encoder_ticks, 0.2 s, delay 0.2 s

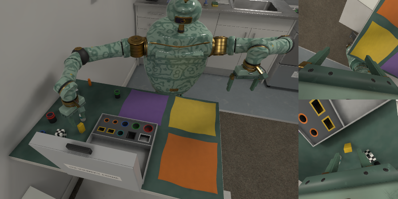R joints 100 77 -80 85 -130 117 -90, 496 -529 91, 0 0 -100, 86 -52 0, 52. L joints 135 64 -97 125 155 -123 104, 410 275 208, 0 0 -100, 0 -100 0, 110. Torso joints 203. Base. Camera 1104 -216 798, -73 4 -69, 4 100 1
3182,2928,1136,3020,564,3375,1026,52,3589,2780,942,3470,3814,647,3236,110,203,0,0,2048

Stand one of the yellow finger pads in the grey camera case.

3133,2928,1138,3021,593,3308,1067,52,3589,2780,942,3471,3814,647,3236,110,203,0,0,2048
